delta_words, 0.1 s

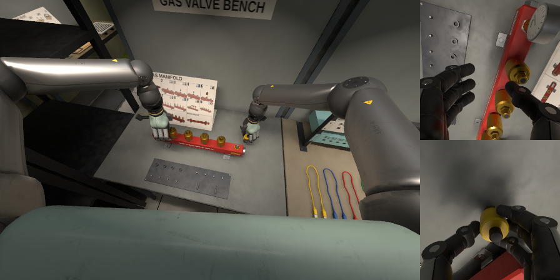R 214 697 470, -1 100 -1, 55 0 -84, 31, tips 0 -20 143, 23 17 145, 0 29 148, -23 10 143. L -212 568 406, 0 100 0, 5 0 100, 41, tips 0 31 145, 23 -29 147, 0 -28 146, -23 -29 146. Base. Head 2 57. Camera 748, 0 84 54, 100 0 0

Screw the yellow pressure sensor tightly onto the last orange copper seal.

R up 7 near 1 close 15t500518493i500491498m500478494r500500501 L right 0 close 1t500500500i500500500m500500500r500500500 B500500500
